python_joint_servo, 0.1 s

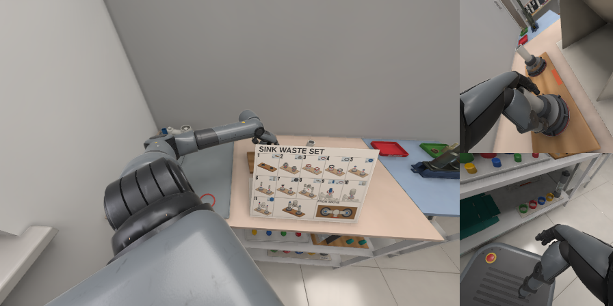R joints -14 13 -33 52 -148 16 -162, 190 -65 478, -37 37 -85, 90 -9 -43, 96, tips 17 -13 122, 29 106 123, 6 107 125, -18 107 121. L joints 7 63 -13 100 68 -53 -9, 570 399 908, 1 -1 -100, -91 41 -1, 56, tips 17 -10 123, 27 -83 125, 6 -83 124, -13 -40 67. Torso joints 708. Base. Head 54 46. Camera 98 65 1464, 41 56 -72, 81 -59 0
right.servo_j([-0.249, 0.224, -0.572, 0.907, -2.585, 0.275, -2.833])
right.gripper.move(0.096)
right.move_thumb(0.017, -0.013, 0.122)
right.move_index(0.029, 0.106, 0.123)
right.move_middle(0.006, 0.107, 0.125)
right.move_ring(-0.018, 0.107, 0.121)
left.servo_j([0.130, 1.092, -0.222, 1.749, 1.189, -0.931, -0.157])
left.gripper.move(0.056)
left.move_thumb(0.017, -0.010, 0.123)
left.move_index(0.027, -0.083, 0.125)
left.move_middle(0.006, -0.083, 0.124)
left.move_ring(-0.013, -0.040, 0.067)
torso.move(0.708)
base.move(0.000, 0.000, 0.000)
head.move(0.943, 0.800)

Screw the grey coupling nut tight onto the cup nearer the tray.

right.move_index(0.029, 0.106, 0.124)
left.servo_j([0.132, 1.091, -0.224, 1.747, 1.189, -0.932, -0.160])
left.gripper.move(0.053)
left.move_thumb(0.016, -0.013, 0.123)
left.move_index(0.027, -0.081, 0.125)
left.move_middle(0.006, -0.081, 0.124)
head.move(0.940, 0.799)
